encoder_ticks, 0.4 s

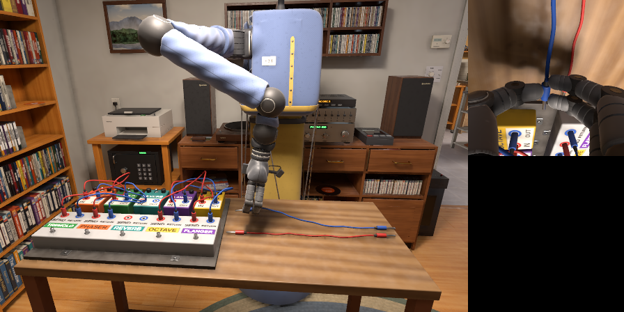R joints 93 21 -119 103 -71 -12 165, 714 -102 61, 13 -17 -98, 99 12 10, 5, tips 0 -15 159, 15 12 160, -15 13 161. Torso joints 815. Base. Camera 1542 -35 537, -94 -13 -33, -13 99 -1
3102,2282,695,3216,1236,1912,3927,5,0,-15,159,15,12,160,-15,13,161,815,0,0,2048

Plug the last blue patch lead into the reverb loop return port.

3174,2440,823,3347,1343,1996,3943,0,0,-1,150,15,1,153,-15,0,153,815,0,0,2049
